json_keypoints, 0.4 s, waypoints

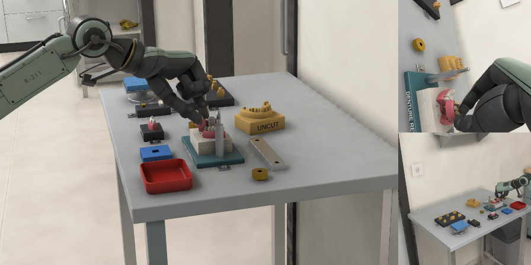R 717 14 90, 43 -38 -82, 84 50 21, 0, tips 20 49 148, 22 70 150, 9 53 80, -13 50 71. Camera 297 -1141 495, 32 88 -34, 93 -36 -4
{"arm": {"points": [665.8, 58.9, 188.3, 708.9, 8.7, 87.7, 725.6, 18.8, 91.9], "thumb": [20.1, 49.1, 147.7], "index": [21.7, 70.1, 150.3], "middle": [8.5, 52.7, 79.8], "ring": [-13.4, 50.1, 70.7]}}

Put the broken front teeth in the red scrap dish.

{"arm": {"points": [639.5, 33.7, 202.5, 682.5, -16.6, 101.9, 699.3, -6.5, 106.0], "thumb": [20.8, 50.7, 147.4], "index": [21.9, 68.5, 149.9], "middle": [8.5, 52.6, 81.0], "ring": [-13.4, 50.0, 72.2]}}
